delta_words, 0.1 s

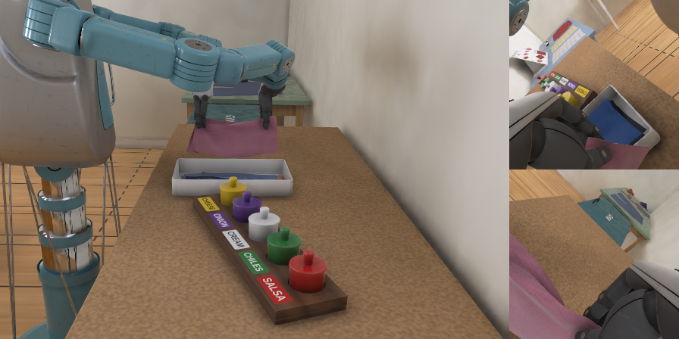R 40 320 1352, 0 100 0, -5 0 100, 0, tips 15 32 124, 21 44 124, 4 45 125. L -139 320 1337, 0 100 0, -8 0 100, 0, tips 21 -46 122, 21 -61 124, 8 -48 126. Base. Camera 458, 1 32 95, 100 -3 0

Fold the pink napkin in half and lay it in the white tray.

R left 1 up 2 near 25 tipaway 0t502524491i497486493m501493496 L left 1 up 3 near 25 tipaway 0t497484493i499509497m497509494 B500500500
